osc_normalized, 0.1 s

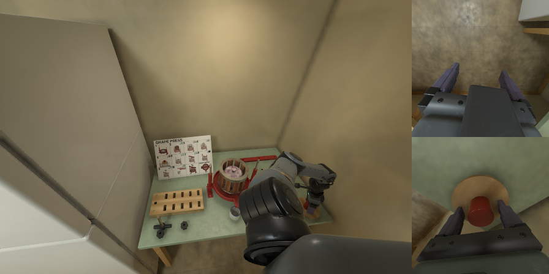R -433 -556 778, -16 7 -99, -39 -92 0, 76. L 350 160 851, 0 0 -100, 0 -100 0, 94. Base. Head -85 37. Camera 167 -87 1625, 6 -80 -60, -100 -8 0

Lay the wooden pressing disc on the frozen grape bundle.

[0.000, 0.000, 0.000, 0.000, 0.000, 0.000, 0.23, 0.000, 0.000, 0.000, 0.000, 0.000, 0.000, -1.00, 0.000, 0.000, 0.000, 0.000, 0.000]
